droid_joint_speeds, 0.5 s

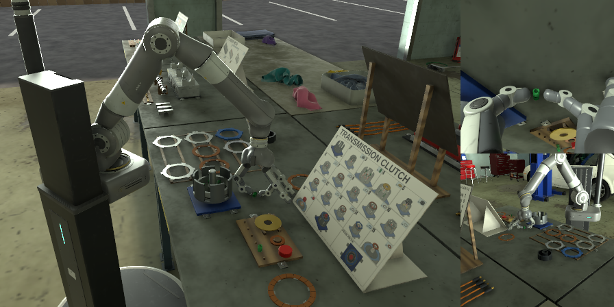R joints 60 28 13 109 -40 57 24, 342 -416 854, -19 -10 -98, 34 -94 3, 23, tips 0 -24 157, 30 125 157, 0 22 160, -30 122 159. Torso joints 672. Base. Camera -612 -1086 1601, 69 57 -45, 64 -77 0

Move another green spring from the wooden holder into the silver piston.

[0.00, 0.00, 0.00, 0.00, 0.00, 0.00, -0.01, 0.91, 0.000, 0.009, 0.001, 0.000, 0.000, 0.000, 0.000, -0.010, 0.000, 0.000, -0.002, 0.002, -0.001, 0.000, 0.000, 0.000]
